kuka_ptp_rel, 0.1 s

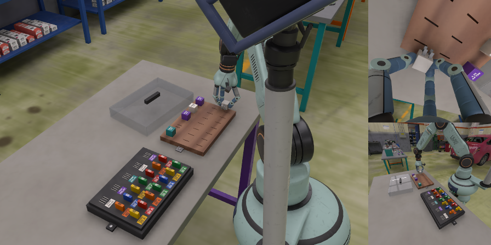R joints 49 33 102 13 43 -60, 324 -371 42, 3 6 -100, 100 1 3, 14, tips 0 -34 145, 4 3 146, -4 3 146. Torso joints 289. Base. Camera -170 766 904, 40 -68 -62, -86 -51 0

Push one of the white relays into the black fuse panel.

PTP_REL {A1 0.00, A2 0.00, A3 0.22, A4 0.04, A5 -0.22, A6 -0.06}
GRIP(43.5)
